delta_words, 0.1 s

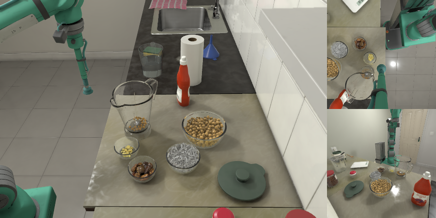R -260 499 716, 0 100 0, -99 0 -14, 40. Camera 1809, -2 63 78, 100 3 0

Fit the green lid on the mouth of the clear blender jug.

R right 37 down 10 near 12 tipaway 0
